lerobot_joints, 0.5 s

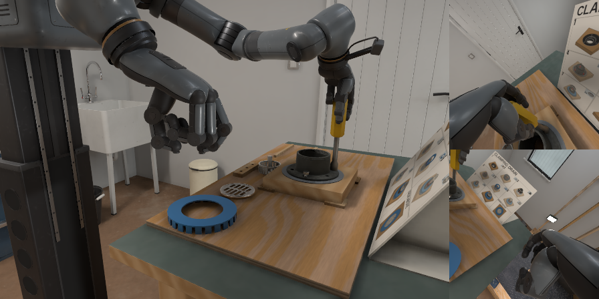R joints 80 86 -98 123 -131 41 -112, 483 -204 204, 0 0 -100, 99 16 0, 9, tips 17 29 107, 25 64 109, 6 44 75, -13 40 67. L joints 47 36 -51 82 29 -111 126, 630 261 193, 2 0 -100, -7 -100 0, 33, tips 17 -22 123, 26 -71 124, 6 -71 125, -13 -41 67. Torso joints 857. Base. Camera 691 -535 319, -41 87 -27, 91 42 0
{"right_j1.pos": 79.8, "right_j2.pos": 86.2, "right_j3.pos": -98.3, "right_j4.pos": 123.0, "right_j5.pos": -131.2, "right_j6.pos": 41.0, "right_j7.pos": -112.5, "right_grip.pos": 9, "right_thumb_x.pos": 17.0, "right_thumb_y.pos": 28.6, "right_thumb_z.pos": 107.5, "right_index_x.pos": 25.5, "right_index_y.pos": 64.0, "right_index_z.pos": 109.3, "right_middle_x.pos": 5.6, "right_middle_y.pos": 43.9, "right_middle_z.pos": 75.0, "right_ring_x.pos": -13.1, "right_ring_y.pos": 40.4, "right_ring_z.pos": 66.8, "left_j1.pos": 47.4, "left_j2.pos": 36.4, "left_j3.pos": -51.4, "left_j4.pos": 81.5, "left_j5.pos": 29.0, "left_j6.pos": -111.5, "left_j7.pos": 125.9, "left_grip.pos": 34, "left_thumb_x.pos": 16.8, "left_thumb_y.pos": -22.2, "left_thumb_z.pos": 123.2, "left_index_x.pos": 25.8, "left_index_y.pos": -71.4, "left_index_z.pos": 124.4, "left_middle_x.pos": 5.6, "left_middle_y.pos": -71.4, "left_middle_z.pos": 125.0, "left_ring_x.pos": -13.1, "left_ring_y.pos": -40.5, "left_ring_z.pos": 66.8, "t1.pos": 857.2, "forward.pos": 0.0, "left.pos": 0.0, "turn_left.pos": 0.0}

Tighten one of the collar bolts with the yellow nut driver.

{"right_j1.pos": 79.8, "right_j2.pos": 86.2, "right_j3.pos": -98.2, "right_j4.pos": 123.1, "right_j5.pos": -131.2, "right_j6.pos": 41.1, "right_j7.pos": -112.3, "right_grip.pos": 9, "right_thumb_x.pos": 16.9, "right_thumb_y.pos": 28.6, "right_thumb_z.pos": 107.4, "right_index_x.pos": 25.6, "right_index_y.pos": 64.1, "right_index_z.pos": 109.5, "right_middle_x.pos": 5.6, "right_middle_y.pos": 43.9, "right_middle_z.pos": 75.1, "right_ring_x.pos": -13.2, "right_ring_y.pos": 40.4, "right_ring_z.pos": 66.9, "left_j1.pos": 47.2, "left_j2.pos": 36.8, "left_j3.pos": -51.5, "left_j4.pos": 82.1, "left_j5.pos": 28.8, "left_j6.pos": -111.1, "left_j7.pos": 125.3, "left_grip.pos": 20, "left_thumb_x.pos": 16.8, "left_thumb_y.pos": -30.8, "left_thumb_z.pos": 123.2, "left_index_x.pos": 25.2, "left_index_y.pos": -65.2, "left_index_z.pos": 124.4, "left_middle_x.pos": 5.6, "left_middle_y.pos": -65.4, "left_middle_z.pos": 124.0, "left_ring_x.pos": -13.3, "left_ring_y.pos": -40.6, "left_ring_z.pos": 66.1, "t1.pos": 857.2, "forward.pos": -0.1, "left.pos": 0.0, "turn_left.pos": 0.0}
